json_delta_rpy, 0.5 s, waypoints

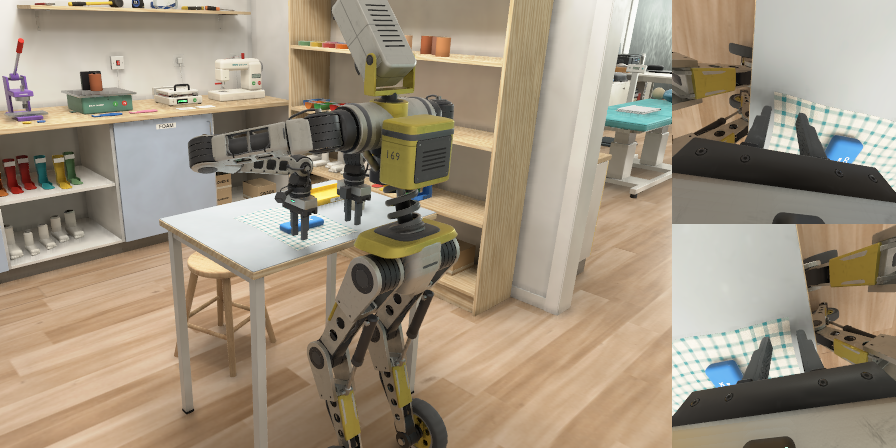R 233 -68 45, 0 0 -100, -100 2 0, 35. L 236 145 45, 0 0 -100, 100 -1 0, 35. Base. Camera -1001 1110 651, 70 -63 -34, -66 -75 3

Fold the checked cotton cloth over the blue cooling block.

{"right": {"position": {"x": -2.1, "y": 0.1, "z": -35.2}, "rotation": {"roll": 0.1, "pitch": -1.2, "yaw": 0.0}}, "left": {"position": {"x": -7.0, "y": 0.8, "z": -35.9}, "rotation": {"roll": 0.1, "pitch": -0.1, "yaw": 0.0}}}
